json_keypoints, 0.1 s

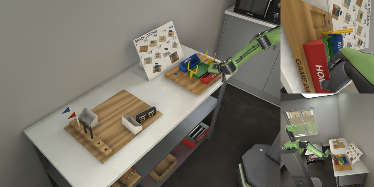R 220 -584 938, -68 -18 -71, 30 -95 -4, 16, tips 15 31 124, 21 63 125, 4 62 125, -12 63 121. Base. Camera 1457 156 1917, -47 -59 -65, -78 62 0
{"arm": {"points": [301.1, -561.8, 1023.7, 214.5, -566.3, 938.8, 225.4, -600.9, 937.3], "thumb": [15.5, 31.2, 124.4], "index": [21.3, 62.7, 125.3], "middle": [4.2, 62.4, 125.4], "ring": [-12.4, 63.1, 121.2]}, "base": [0.0, 0.0, 0.000]}

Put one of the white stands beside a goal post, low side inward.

{"arm": {"points": [302.6, -560.4, 1034.6, 214.2, -566.8, 951.8, 225.3, -601.4, 950.5], "thumb": [15.4, 30.7, 123.9], "index": [21.3, 63.2, 125.3], "middle": [4.2, 62.6, 125.5], "ring": [-12.4, 63.5, 121.7]}}
